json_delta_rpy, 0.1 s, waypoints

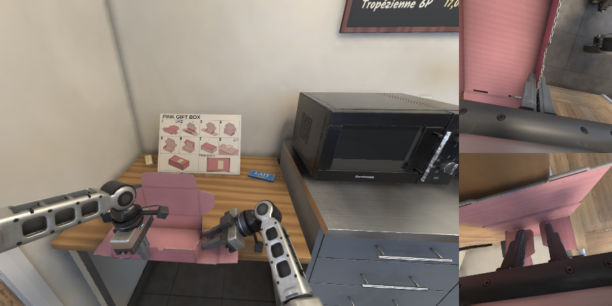R 523 -47 24, 24 80 -56, -96 29 0, 30. L 515 128 29, -4 -12 -99, -96 29 1, 1. Base. Camera 129 -21 521, 87 -21 -45, -23 -97 0

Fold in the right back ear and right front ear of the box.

{"right": {"position": {"x": 4.8, "y": 15.9, "z": -0.7}, "rotation": {"roll": 3.8, "pitch": -1.4, "yaw": 0.0}, "grip": 0.23}, "left": {"position": {"x": -0.6, "y": -0.5, "z": -2.8}, "rotation": {"roll": 0.8, "pitch": -0.1, "yaw": 0.0}, "grip": 0.00}, "base": {"forward": 0.6, "left": 0.1, "turn_left": 0.0}}
